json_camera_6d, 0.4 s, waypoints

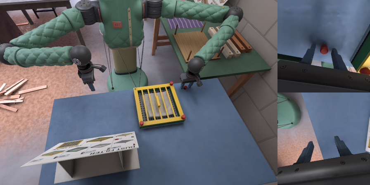R -255 -46 810, -1 55 83, 15 82 -55, 60. L 324 -40 1004, 0 55 83, -99 13 -9, 45. Base. Camera 833, 0 -55 -83
{"right": {"position": [-0.255, -0.046, 0.810], "rotation": [0.988, -0.123, 0.091, 0.153, 0.824, -0.546], "gripper": 0.060}, "left": {"position": [0.324, -0.040, 1.004], "rotation": [0.160, 0.822, -0.547, -0.987, 0.132, -0.090], "gripper": 0.045}, "base": [0.000, 0.000, 0.000]}

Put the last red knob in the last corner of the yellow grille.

{"right": {"position": [-0.254, -0.046, 0.810], "rotation": [0.988, -0.123, 0.092, 0.153, 0.823, -0.546], "gripper": 0.060}, "left": {"position": [0.324, -0.041, 1.004], "rotation": [0.159, 0.822, -0.547, -0.987, 0.131, -0.090], "gripper": 0.007}, "base": [0.000, 0.000, 0.000]}
